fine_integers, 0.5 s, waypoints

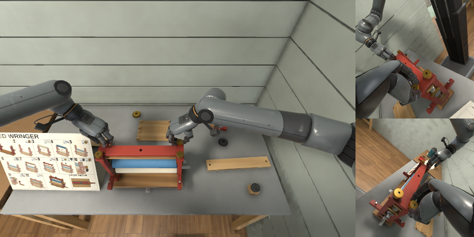R 479 -10 283, -1 -2 -100, -4 100 -2, 16, tips 17 31 123, 25 64 124, 6 62 123, -14 43 56. L 474 295 288, 1 0 -100, 28 96 0, 15, tips 17 -32 123, 25 -62 124, 6 -65 124, -14 -43 56. Base. Head 0 50. Camera 128 0 850, 64 0 -77, 0 -100 0
47906,-987,28324,587,-31355,314,1599,1681,3067,12283,2512,6448,12373,560,6185,12283,-1359,4318,5636,47402,29455,28829,4412,30998,-23,1492,1728,-3201,12255,2489,-6193,12357,560,-6495,12410,-1359,-4314,5614,0,0,0,-17,8813

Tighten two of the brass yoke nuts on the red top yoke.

47669,-761,28321,-14228,-27990,114,144,2060,5446,11489,2406,5394,12025,560,5449,12015,-1351,4328,5639,47415,29358,28851,18088,25623,14,15,1861,-4985,11635,2484,-5506,12196,560,-5420,11980,-1344,-4277,5641,2,0,-1,-15,8810
